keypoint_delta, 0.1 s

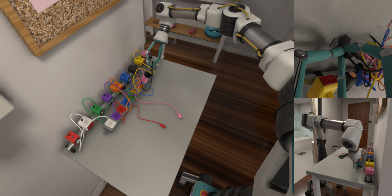R 6 637 733, -33 74 -59, -36 -67 -65, 4, tips 0 -3 198, 11 3 198, -11 3 198. Base. Camera 681, -3 79 62, 100 4 0

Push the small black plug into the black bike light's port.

R497509492498497498501503504t500503499i488495495m512497495 B500500500
